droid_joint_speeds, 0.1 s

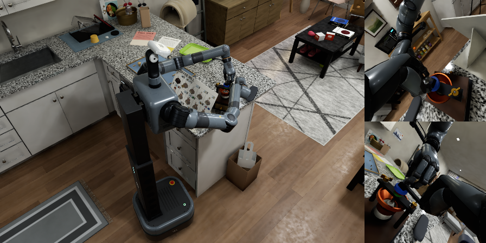R joints 61 27 -60 72 91 -18 -27, 710 109 210, 29 49 -82, 42 71 57, 0, tips 17 37 123, 24 48 123, 6 56 125, -14 43 56. L joints 60 36 -32 60 91 -91 -67, 667 176 225, 0 1 -100, 5 100 1, 22, tips 17 -27 124, 25 -65 124, 6 -65 123, -13 -40 60. Torso joints 840. Base. Camera -353 -1154 1494, 31 63 -71, 89 -46 -2

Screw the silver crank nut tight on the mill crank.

[-0.01, -0.01, 0.03, -0.02, 0.04, -0.02, -0.06, 1.00, 0.000, 0.000, 0.000, 0.000, 0.000, 0.000, 0.000, 0.000, 0.000, 0.000, 0.000, 0.000, -0.66, 0.38, 0.03, 1.27, -0.85, 1.01, 2.35, 0.79, 0.000, 0.000, 0.000, 0.000, 0.000, 0.000, 0.000, 0.000, 0.000, 0.000, 0.000, 0.000, 0.000, 0.000, 0.000, 0.00]
